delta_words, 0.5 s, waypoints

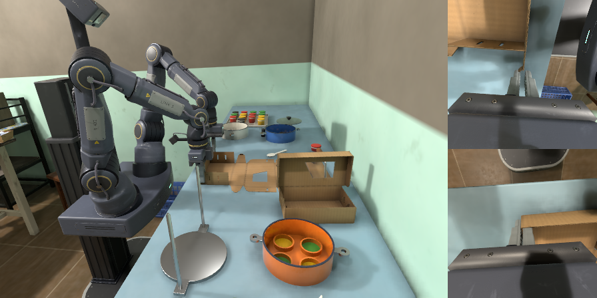R -103 430 798, 0 100 0, 15 0 99, 2. L -79 427 1032, 1 100 0, -99 1 17, 9. Base. Camera 457, -2 38 93, 100 6 0

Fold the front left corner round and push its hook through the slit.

R left 1 down 2 near 1 tipaway 0 close 2 L left 3 near 17 ccw 2 open 1
